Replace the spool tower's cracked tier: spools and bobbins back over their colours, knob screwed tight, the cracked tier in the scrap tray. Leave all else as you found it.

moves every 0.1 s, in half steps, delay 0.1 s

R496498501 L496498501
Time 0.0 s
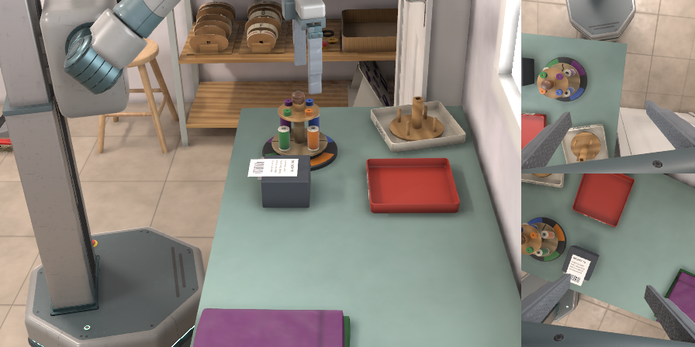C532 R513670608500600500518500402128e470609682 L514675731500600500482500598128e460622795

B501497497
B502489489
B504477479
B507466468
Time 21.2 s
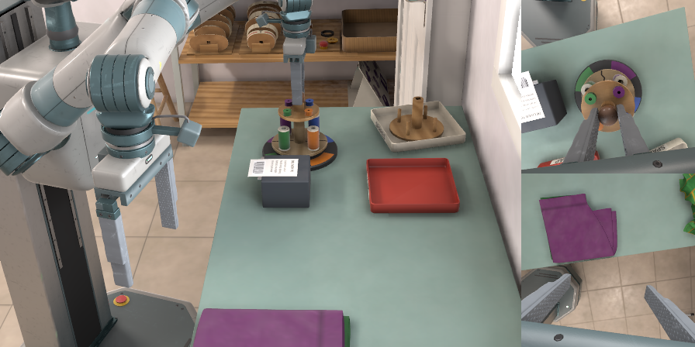C532 R451670468500600500465500406128e451609552 L509720683500600500516500599031e480662762

L497498499499492498500
L497498499500454500500
L497498499500412500500
L497496499500378500500e501492497
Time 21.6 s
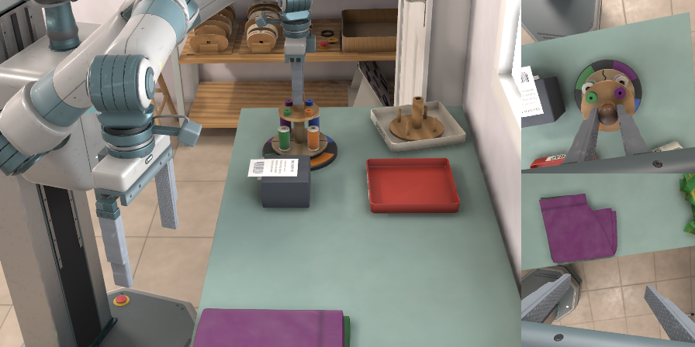C532 R451670468500600500465500406128e451609552 L509720683500600500504500600031e480661763

L497496499500362500500
L497496499500358500500
L497496499500356500500e502490495
L497496499500356500500
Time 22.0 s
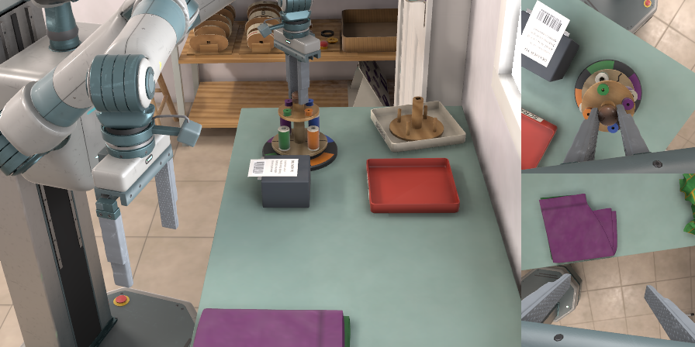C532 R451670468500600500465500406128e451609552 L509720683500600500435500576031e480660763

L497496499500356500500
L497496499500356500500e502490495
L497496499500354500500
L497496499500354500500
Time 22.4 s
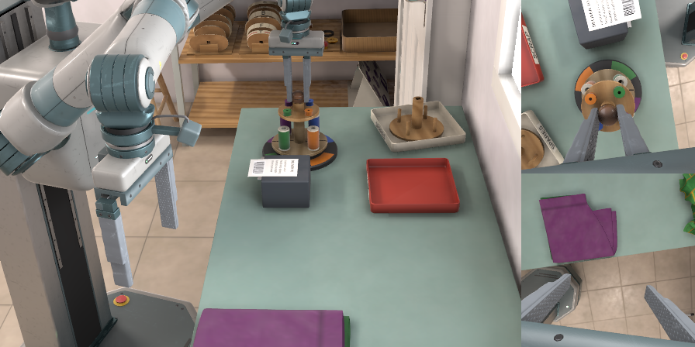C532 R451670468500600500465500406128e451609552 L509720683500600500400500505031e480659762

L497496499500354500500e501488496
L499496498500356500500
L499496498500356500500
L499496498500356500500
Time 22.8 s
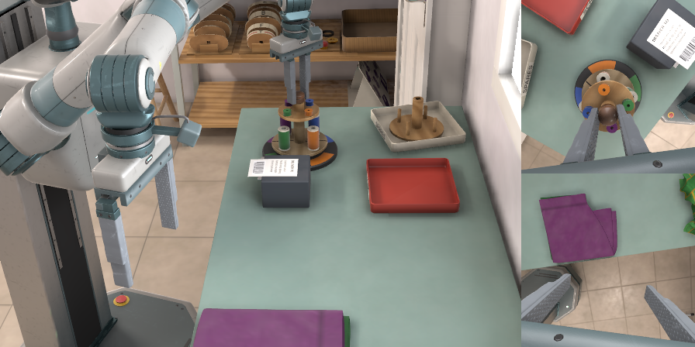C532 R451670468500600500465500406128e451609552 L509720683500600500428500431031e479658762

L499496498500356500500e501492497
L499496498500356500500
L499496498500356500500
L499496498500356500500e501494497
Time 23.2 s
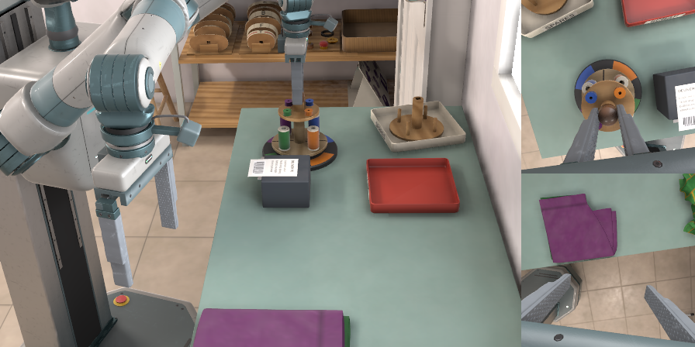C532 R451670468500600500465500406128e451609552 L509720683499600500500500400031e479657762

L499496498500354500500
L499496498500354500500e497486499
L499496498502356499500
L499496498502356499500
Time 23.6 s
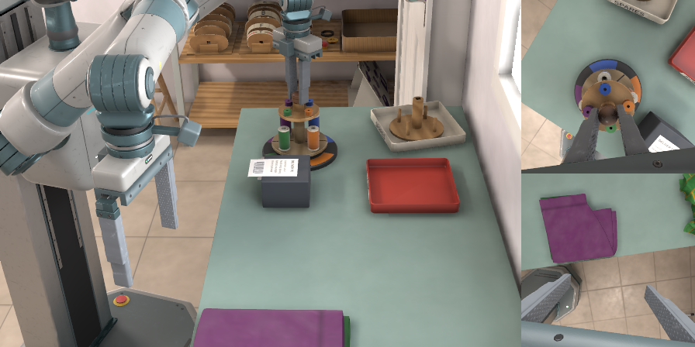C532 R451670468500600500465500406128e451609552 L509720683499600499573500431031e479656762

L499496498502364499500
L497496499500400500500
L497496499500444500500
hold
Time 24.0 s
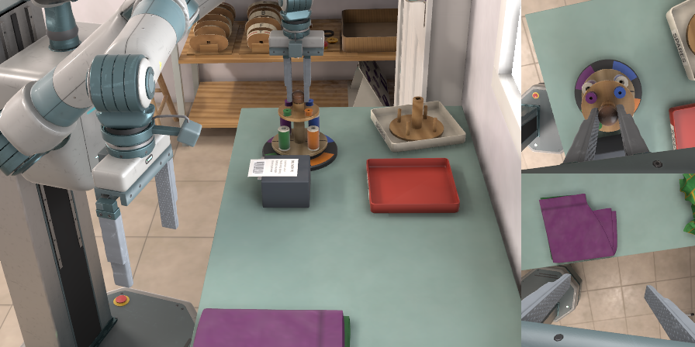C532 R451670468500600500465500406128e451609552 L509720683500600499600500493031e479655762

hold
hold
hold
L497496499500500500515
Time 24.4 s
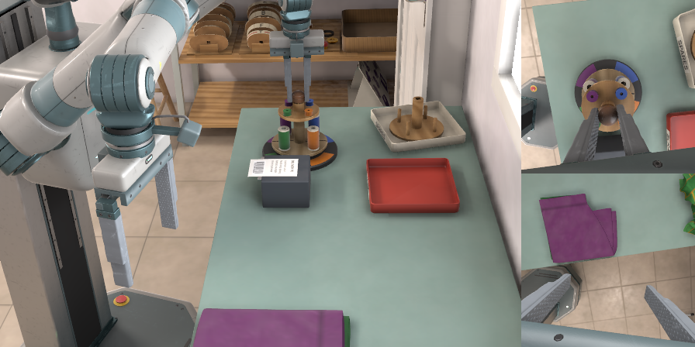C532 R451670468500600500465500406128e451609552 L509720683500600499600500498031e479655762

hold
hold
hold
L497498499500524500500
L497498499500566500500e503496497
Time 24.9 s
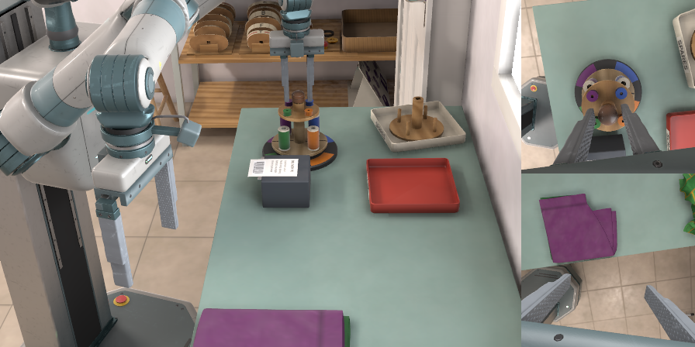C532 R451670468500600500465500406128e451609552 L509720683500600499600500498046e479655762

L497498499500608500500
L497498499500632500500
L498498501500642500500
L498498501499644498500e503504497
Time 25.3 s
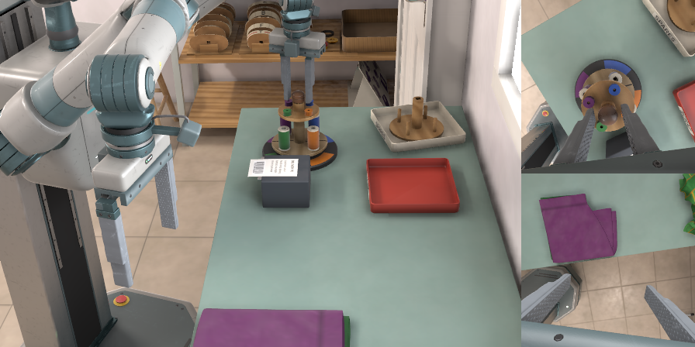C532 R451670468500600500465500406128e451609552 L509720683499600500588501453046e479656762

L498498501499644498500
L497498499499644498500
L497498499500644500500
L497498499500644500500e505502496
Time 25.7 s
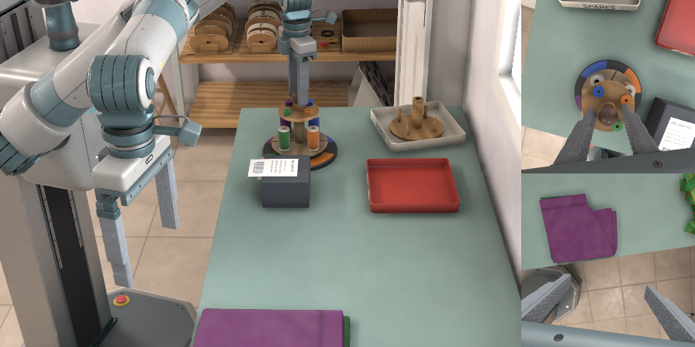C532 R451670468500600500465500406128e451609552 L509720683500600500527500404046e479657762

L497498499500644500500
L497498499500644500500
L497496499500644500500e505500496
L497498499500644500500
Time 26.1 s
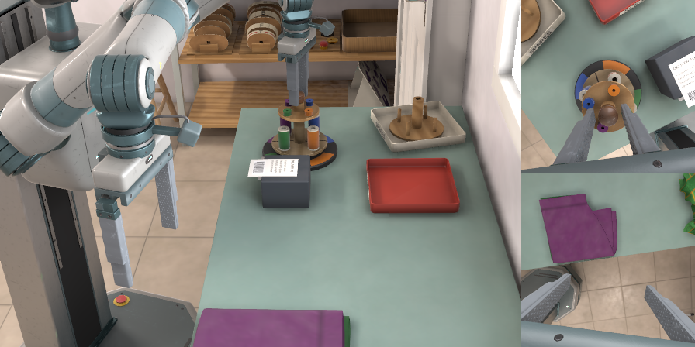C532 R451670468500600500465500406128e451609552 L509720683499600500449500414046e480658762

L497496499500644500500
L497498499500644500500
L497498499500644500500e504506499
L497498499500644500500
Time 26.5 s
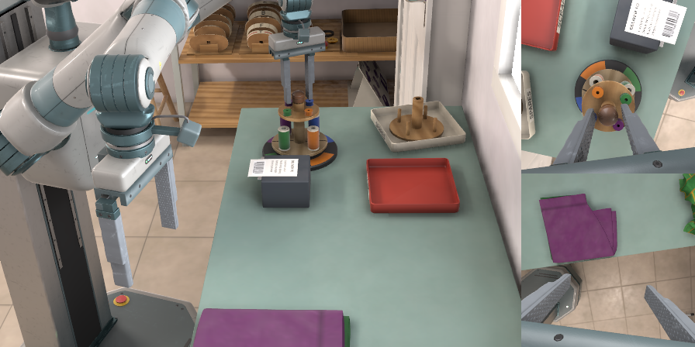C532 R451670468500600500465500406128e451609552 L509720683500600501403500477046e480659762

L497498499500646500500
L497498499500646500500e502502499
L497498499500644500500
L497496499500644500500
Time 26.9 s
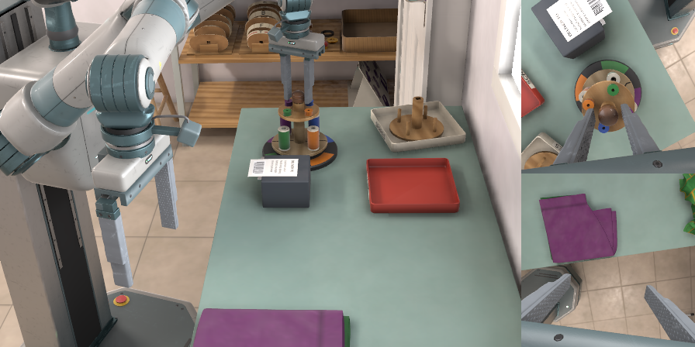C532 R451670468500600500465500406128e451609552 L509720683500600501417500555046e480660762

L497496499500644500500
L497498499500644500500e502504499
L499498498500620500500
L497498499500576500500
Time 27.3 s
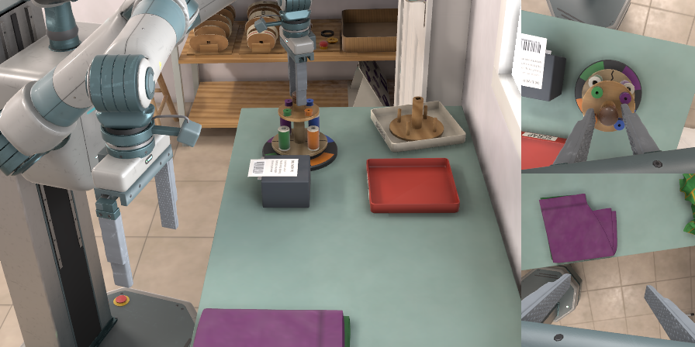C532 R451670468500600500465500406128e451609552 L509720683500600500483500598046e480661762

L497498499500536500500
hold
L498498501500504500460
L497498499500500500460
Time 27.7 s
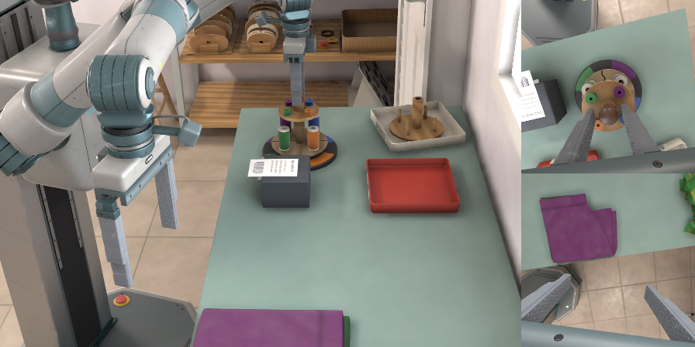C532 R451670468500600500465500406128e451609552 L509720683500600500516500599046e480661762

L497498499500500500466
hold
L497498499500476500500
L497496499500432500500
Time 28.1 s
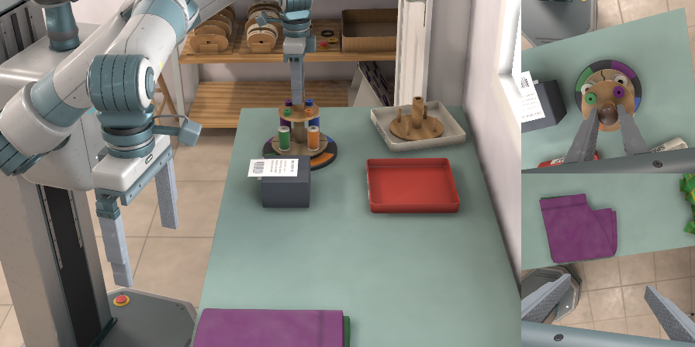C532 R451670468500600500465500406128e451609552 L509720683500600500516500599031e480661762

L497496499500390500500e501492497
L497496499500366500500
L497496499500356500500
L497496499500354500500
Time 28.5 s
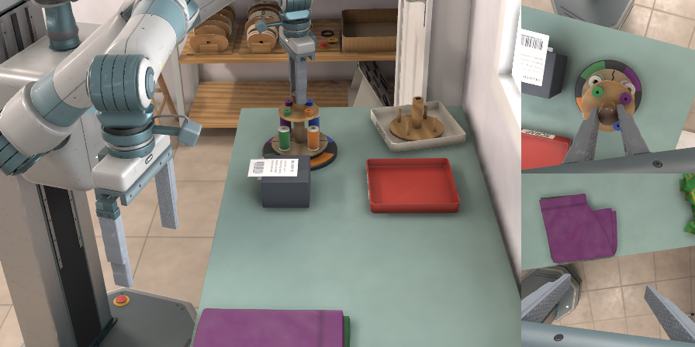C532 R451670468500600500465500406128e451609552 L509720683500600500459500591031e480660763

L497496499500354500500e502490495
L497496499500354500500
L497496499500354500500
L497496499500352500500e502490495
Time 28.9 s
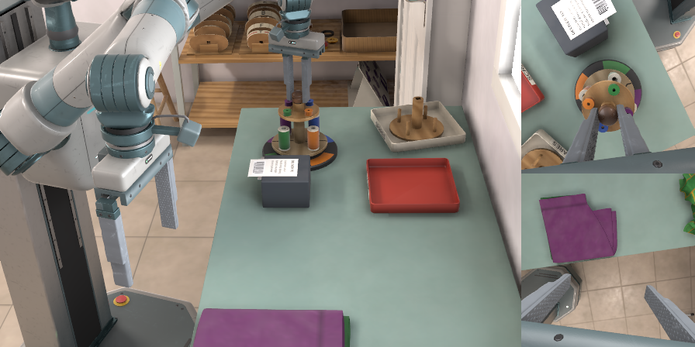C532 R451670468500600500465500406128e451609552 L509720683500600500409500542031e480659762

L497496499500352500500
L497496499500352500500
L497496499500354500500e501488496
L497496499500354500500
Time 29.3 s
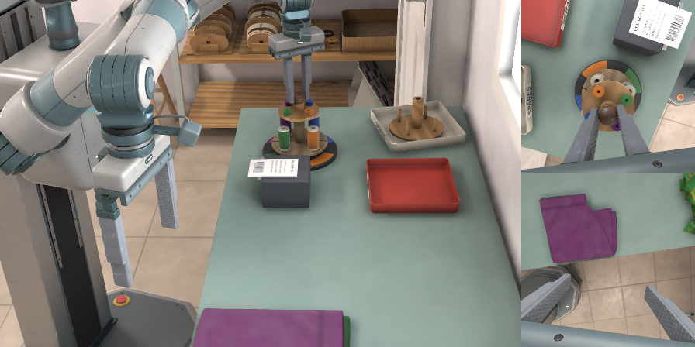C532 R451670468500600500465500406128e451609552 L509720683500600500412500453031e480659762

L499496498500354500500
L499496498500354500500
L499496498500354500500e501492497
L499494498500356500500
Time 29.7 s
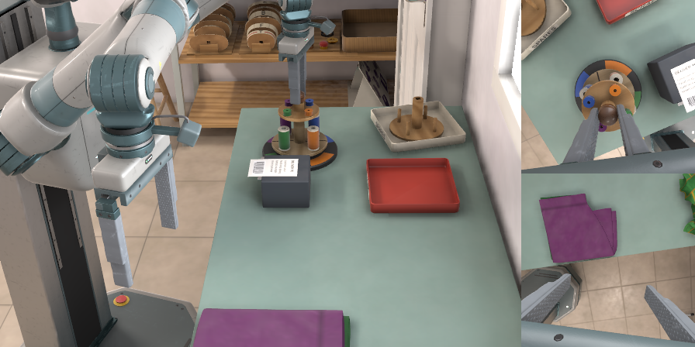C532 R451670468500600500465500406128e451609552 L509720683500600500474500403031e479657762

L499494498500358500500
L499492498500360500500e499490498
L499492498500360500500e499490498
L499490498500360500500e497486499
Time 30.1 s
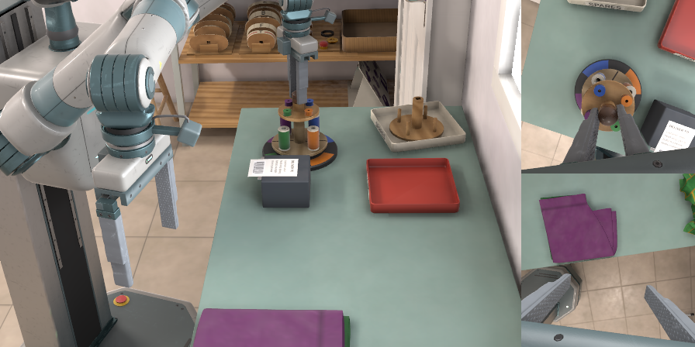C532 R451670468500600500465500406128e451609552 L509720683499600500551500414031e479657762

L499490498502360499500
L497488499502360499500
L497494499502384499500
L497496499500424500500
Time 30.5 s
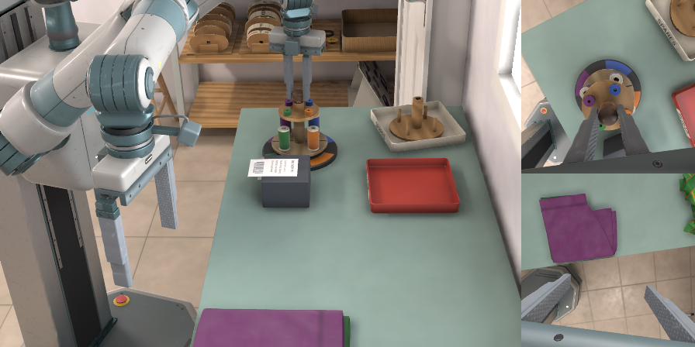C532 R451670468500600500465500406128e451609552 L509719683500600500597500475031e479655762

hold
hold
hold
hold
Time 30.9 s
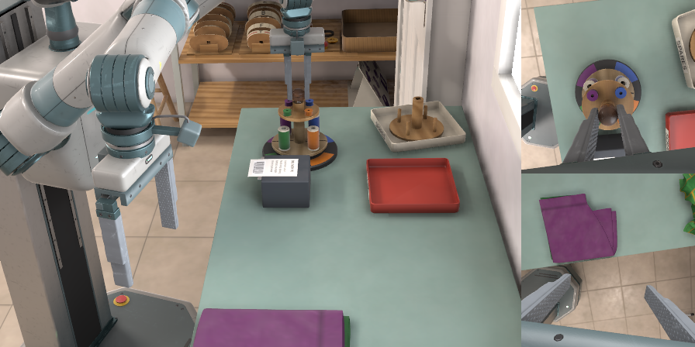C532 R451670468500600500465500406128e451609552 L509719683499600499600501499031e479655762

L502476499
L510456498
L536450493e512470481
L564462490e523468470
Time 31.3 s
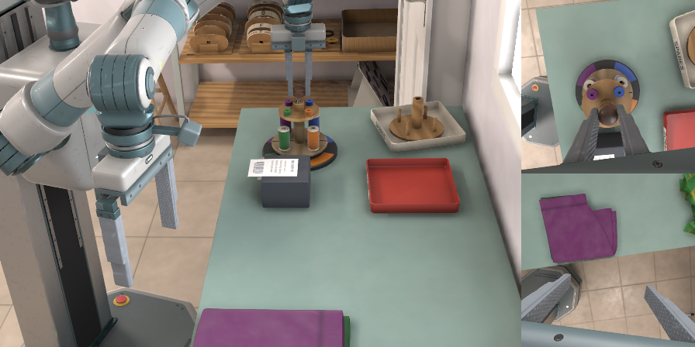C532 R451670468500600500465500406128e451609552 L510716683499600499600501499031e479654762

L595490487e539470454
L617514483
L622546484
L613572484
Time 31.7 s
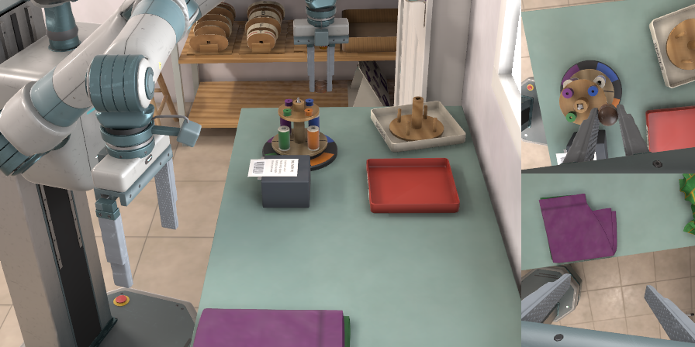C532 R451670468500600500465500406128e451609552 L526714681498600499600502499031e483649756

L598598488
L581614490
L569624492e543538461
L561626493e543540459
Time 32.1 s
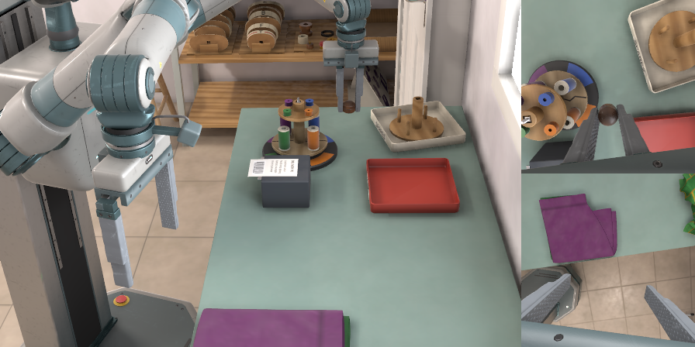C532 R451670468500600500465500406128e451609552 L542729679498600500600502499031e492652748

L550610492e538538463
L540588494e531530468
L524554496e522524477
Le509512490
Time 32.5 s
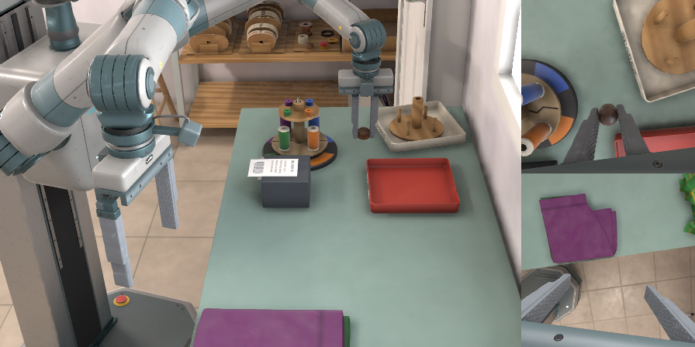C532 R451670468500600500465500406128e451609552 L550745678499600500600501499031e498658743

L502506499
hold
hold
hold
L497514499
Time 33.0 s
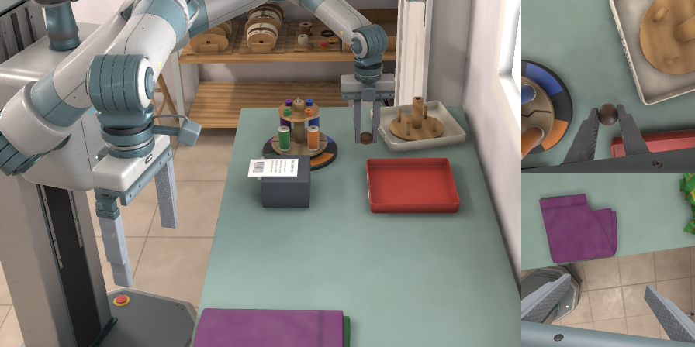C532 R451670468500600500465500406128e451609552 L552749678500600499600500499031e499660742

L497530497
L497540499
L497540499501500497500
L499532498
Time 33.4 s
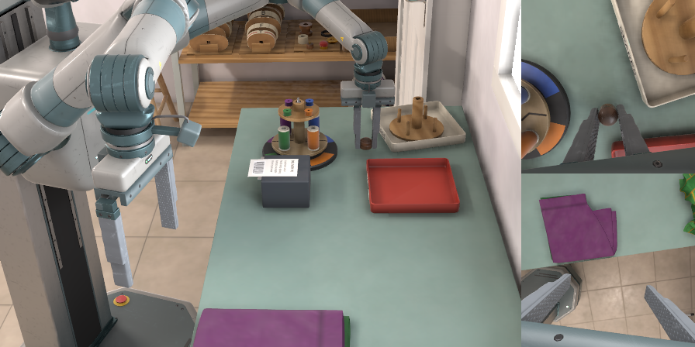C532 R451670468500600500465500406128e451609552 L552753678499600500600501499031e500661741

L497526499
L497514499
hold
hold
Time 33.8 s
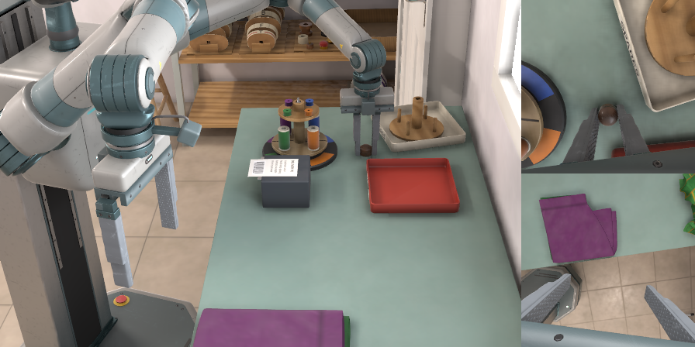C532 R451670468500600500465500406128e451609552 L552758678500600500600500499031e500663741

L497500499500500500519
hold
hold
hold
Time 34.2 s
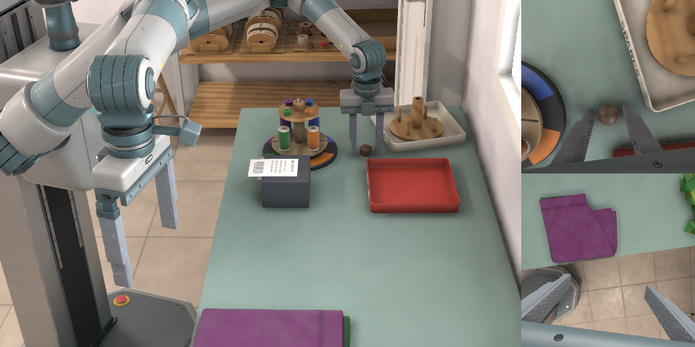C532 R451670468500600500465500406128e451609552 L552758678500600500600500499050e500664741

L498492501
L498470501
L496444499500502500496
L487414500500512500500e486462509
L477396502500524500500
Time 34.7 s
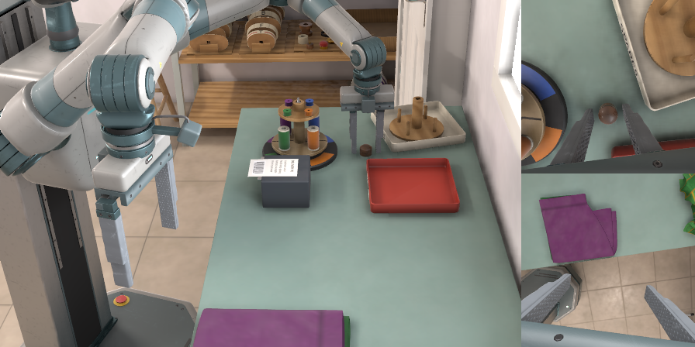C532 R451670468500600500465500406128e451609552 L552755678500600500600500498049e500662741

L465394504500536500500
L457402505500544500500
L453412504500548500500
L453418504501550502500
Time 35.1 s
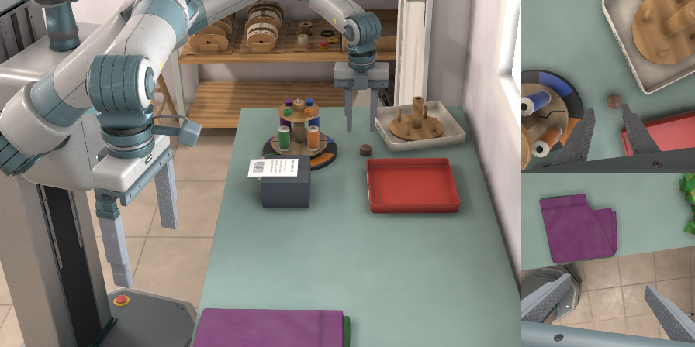C532 R451670468500600500465500406128e451609552 L547739678501600499598499482046e495656745

L453422504501550502500
L451428505501552502500
L451436505500552500500
L451444505500552500500
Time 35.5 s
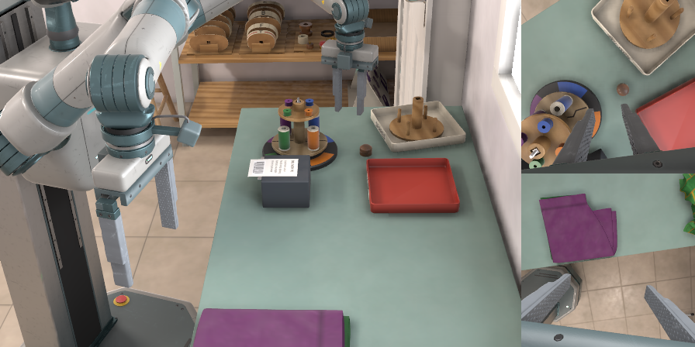C532 R451670468500600500465500406128e451609552 L540726679500600499589500455046e491653749

L451450505500550500500e482486515
L451458505500550500500
L451466505503550501500
L451474505501550502500
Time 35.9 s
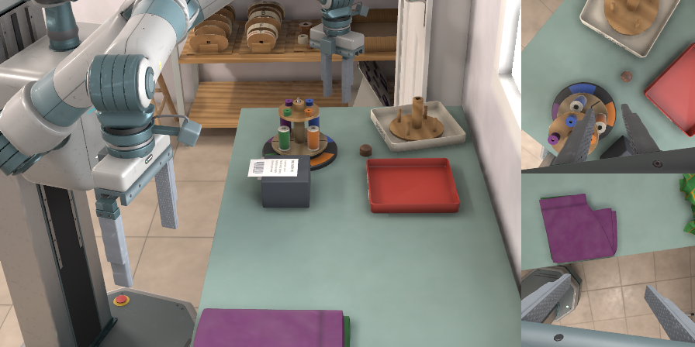C532 R451670468500600500465500406128e451609552 L532718680500600499573499431046e487652753

L453480504501550502500
L453488504500552500500
L451494505500552500500
L451498505500552500500
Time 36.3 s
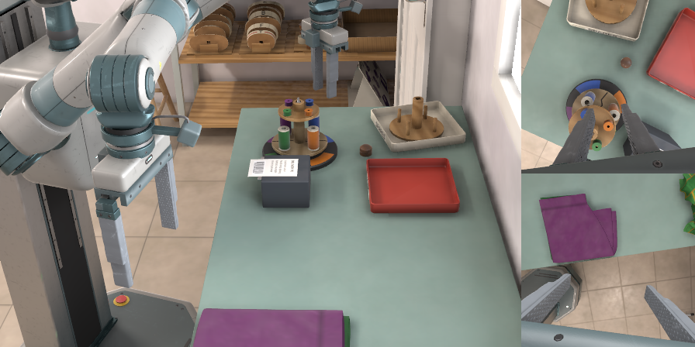C532 R451670468500600500465500406128e451609552 L525715681500600500550500413046e485652756

L451500505500550500500
L451502505500550500500e486506514
L451502505500550500500
L453502504500550500500
